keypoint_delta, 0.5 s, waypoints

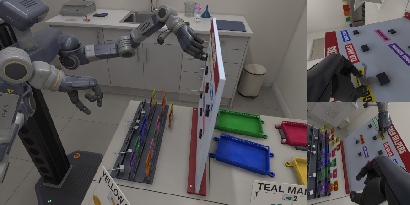R -188 398 508, 28 96 -5, 69 -17 70, 15, tips 15 25 125, 15 67 126, 6 43 75, -10 40 66, -21 39 59. L 198 353 779, 83 53 -16, 19 0 98, 6, tips 15 -33 124, 16 -62 125, 7 -44 63, -10 -42 56, -22 -42 50. Base. Camera 788, 0 60 80, 100 0 0

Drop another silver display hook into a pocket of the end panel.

R500500500503499503497501497t500500500i500500500m500500500r500500500l500500500 L503500500500500494502500506t502485495i502515495m500500500r500500501l500500500 B500500500
